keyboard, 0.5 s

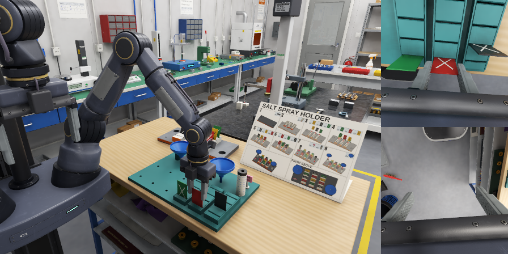R -281 220 430, 0 100 0, 65 0 76, 110. L 24 520 675, 0 100 1, 77 0 -63, 44. Base. Camera 601, 0 39 92, 100 0 0

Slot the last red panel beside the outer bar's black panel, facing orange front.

L> a2 r78 w26 k1 q8 j1 x10
